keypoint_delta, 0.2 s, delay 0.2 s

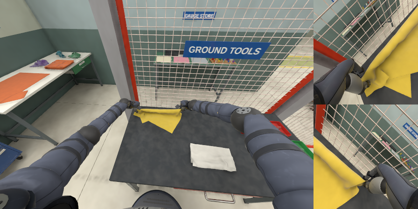R 212 658 591, -1 99 11, -10 -11 99, 0, tips 14 50 122, 23 54 127, 3 45 124, -12 47 122, -28 49 109. L -166 686 603, 1 100 3, -35 3 -94, 1, tips 14 -38 123, 20 -53 126, 5 -54 125, -14 -59 123, -30 -60 111. Base. Head 5 45. Camera 1578, 0 71 71, 100 0 0

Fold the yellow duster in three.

R500500500500500500500500500t505528484i496477490m502493496r500501500l500501500 L500500500485501459515498542t501520501i501477499m499477500r501483498l503481498 B500500500
